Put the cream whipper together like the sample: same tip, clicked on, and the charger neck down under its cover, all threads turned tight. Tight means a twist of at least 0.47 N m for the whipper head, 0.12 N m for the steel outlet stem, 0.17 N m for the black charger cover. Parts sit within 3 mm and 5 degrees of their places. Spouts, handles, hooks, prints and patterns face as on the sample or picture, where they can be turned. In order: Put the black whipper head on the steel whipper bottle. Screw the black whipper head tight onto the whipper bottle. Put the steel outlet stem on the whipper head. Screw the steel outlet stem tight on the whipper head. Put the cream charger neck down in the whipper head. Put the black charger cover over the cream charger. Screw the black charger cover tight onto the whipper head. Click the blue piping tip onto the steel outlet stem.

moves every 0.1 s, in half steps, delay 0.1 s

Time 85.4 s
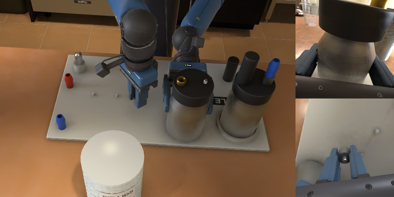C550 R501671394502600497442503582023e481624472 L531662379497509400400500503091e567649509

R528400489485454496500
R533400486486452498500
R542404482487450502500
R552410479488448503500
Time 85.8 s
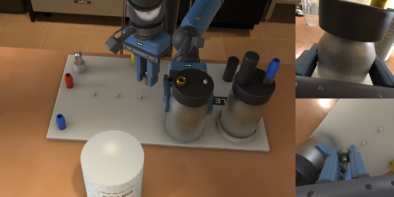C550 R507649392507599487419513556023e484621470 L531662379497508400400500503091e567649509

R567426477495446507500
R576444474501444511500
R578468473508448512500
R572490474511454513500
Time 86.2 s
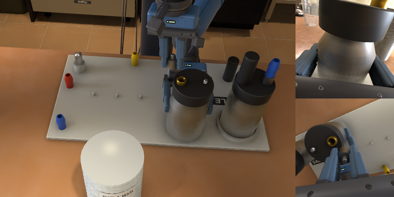C550 R521632387507599487402510518023e492608462 L531662379497509400400500503091e567649509

R560504478512460512500
R547514482511466508500
R533518486509474505500
R518518491505482502500
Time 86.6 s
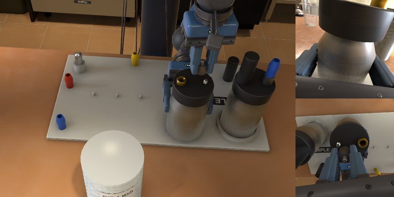C550 R535632382501600497401501487023e501588455 L531662379497509400400500503091e567649509

R509512496503490501500
R502506499500496500500
R499500498
hold
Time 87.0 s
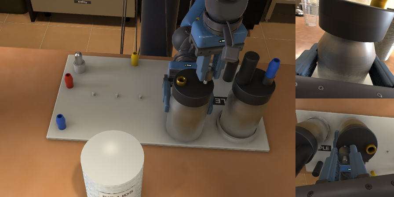C550 R537634381500600500403500478023e504579453 L531662379497509400400500503091e567649509

hold
hold
R502506499
R502510499
R500512500
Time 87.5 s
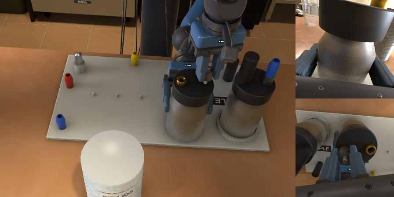C550 R537635381500600500402500478023e503579453 L531662378497509400400500503091e567649509

R499514498
R499514498
R499510498500508500500
R501506497500546500500
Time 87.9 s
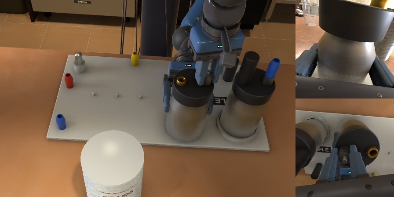C550 R537638381500600500403500478023e503579453 L531662378497508400400500503091e567649509

R501506497500588500500
R501506497500606500500
R501506497500610500500
R501506497500612500500
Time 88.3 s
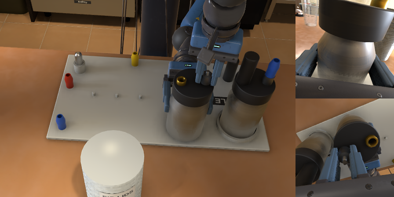C550 R537638381500600500405500531023e504578453 L531662379497508400400500503091e567648509

R501506497500612500500
R501506497500612500500
R501506497500612500500
R501506497500612500500
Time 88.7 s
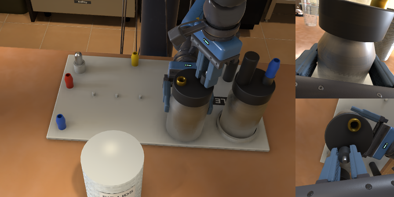C550 R537638381500600500460500592023e504578453 L531662379497509400400500503091e567649509

R501506497500612500500
R501506497500612500500
R501506497500612500500
R501506497500610500500
